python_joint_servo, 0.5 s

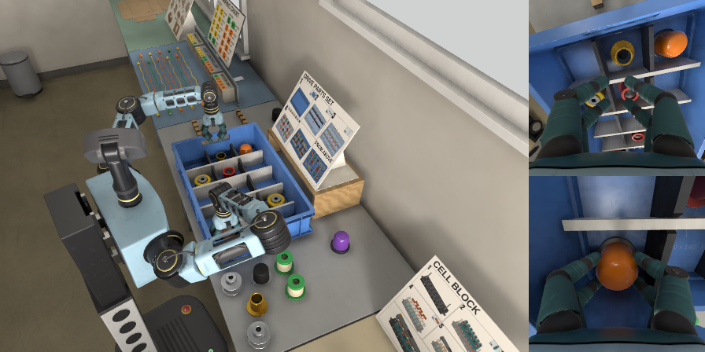R joints 111 28 -113 128 98 -69 107, 319 -55 74, 0 0 -100, 98 -21 0, 39, tips 19 -27 130, 19 28 131, -19 27 131, -19 -26 131. L joints 111 60 -102 88 -80 96 2, 507 344 189, 0 0 -100, 90 -43 0, 19, tips 19 17 131, 19 -18 131, -19 -17 131, -19 18 131. Torso joints 631. Base. Camera -63 -874 1241, 40 60 -69, 82 -57 -1
right.servo_j([1.946, 0.485, -1.974, 2.227, 1.711, -1.203, 1.862])
right.gripper.move(0.039)
right.move_thumb(0.019, -0.027, 0.130)
right.move_index(0.019, 0.028, 0.131)
right.move_middle(-0.019, 0.027, 0.131)
right.move_ring(-0.019, -0.026, 0.131)
left.servo_j([1.936, 1.040, -1.780, 1.530, -1.393, 1.684, 0.039])
left.gripper.move(0.019)
left.move_thumb(0.019, 0.017, 0.131)
left.move_index(0.019, -0.018, 0.131)
left.move_middle(-0.019, -0.017, 0.131)
left.move_ring(-0.019, 0.018, 0.131)
torso.move(0.631)
base.move(0.000, 0.000, 0.000)

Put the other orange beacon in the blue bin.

right.servo_j([1.924, 0.472, -2.012, 2.225, 1.662, -1.168, 1.877])
right.gripper.move(0.025)
right.move_thumb(0.018, -0.009, 0.125)
right.move_index(0.020, -0.001, 0.120)
right.move_middle(-0.018, -0.001, 0.120)
right.move_ring(-0.018, 0.000, 0.121)
left.servo_j([1.935, 1.041, -1.780, 1.531, -1.393, 1.683, 0.039])
